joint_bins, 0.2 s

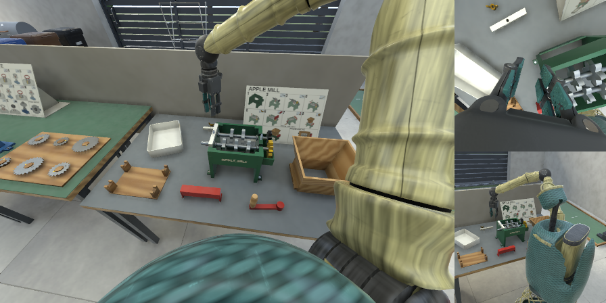R joints 143 24 32 100 -42 -63 103, 744 -166 237, -1 0 -100, -90 -43 1, 34. Torso joints 511. Base. Head -19 46. Camera 126 -27 601, 66 -23 -72, -32 -95 0

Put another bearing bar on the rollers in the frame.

122 122 123 114 135 128 145 78 128 128 128 128 128 128
